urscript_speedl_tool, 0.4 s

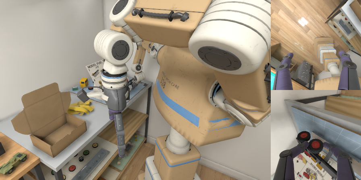R 9 622 1290, -16 66 73, -38 64 -67, 39, tips 0 -28 146, 0 27 146. L -44 313 347, 0 100 0, -29 0 96, 126, tips 0 75 146, 0 -74 147. Base. Camera 690, 1 46 89, 100 -3 0

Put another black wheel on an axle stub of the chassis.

speedl(in_tool([0.000, -0.001, 0.000, 0.00, 0.00, 0.00]), a=5) # right
rq_move(171) # right
set_thumb([0.000, -0.025, 0.005]) # right
set_index([0.000, 0.036, 0.008]) # right
speedl(in_tool([0.000, 0.000, 0.000, 0.00, 0.00, 0.00]), a=5) # left
rq_move(0) # left
set_thumb([0.000, 0.000, 0.000]) # left
set_index([0.000, 0.000, 0.000]) # left
set_base([0.000, 0.000, 0.000])
